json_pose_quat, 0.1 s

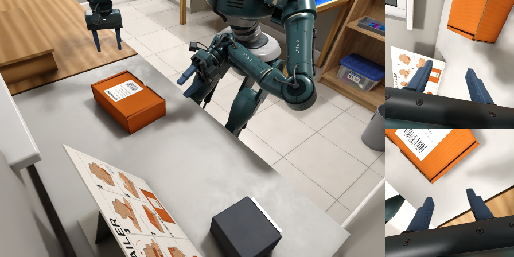R 490 -182 170, 1 1 -100, 90 -43 0, 60. L 402 126 132, 91 4 -41, -41 -1 -91, 60. Base. Camera 861 638 653, -49 -49 -72, -74 67 5
{"right": {"position": [0.490, -0.182, 0.170], "rotation": [0.003, -0.845, -0.534, -0.008], "gripper": 0.060}, "left": {"position": [0.402, 0.126, 0.132], "rotation": [0.391, -0.605, 0.583, -0.375], "gripper": 0.060}, "base": [0.000, 0.000, 0.000]}

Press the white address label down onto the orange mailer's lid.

{"right": {"position": [0.490, -0.196, 0.176], "rotation": [0.001, -0.860, -0.511, -0.004]}, "left": {"position": [0.402, 0.126, 0.131]}}
